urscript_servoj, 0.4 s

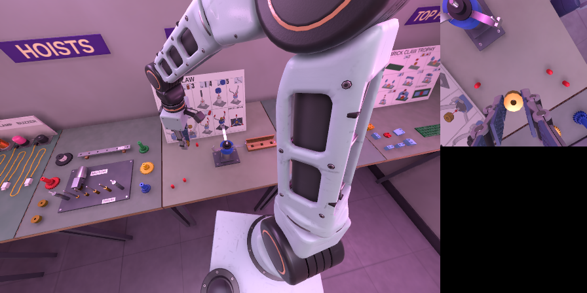R joints -25 20 25 111 -11 50 -33, 337 317 1021, 1 1 -100, -100 2 -1, 26. Torso joints 395. Camera -9 143 1520, 56 6 -83, 11 -99 0
servoj([-0.4330, 0.3537, 0.4366, 1.9429, -0.1931, 0.8738, -0.5782])
rq_move(206)
set_torso([0.395])

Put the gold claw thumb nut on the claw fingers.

servoj([-0.1113, 0.2375, 0.5754, 2.0198, -0.1610, 0.9259, -1.5849])
rq_move(225)
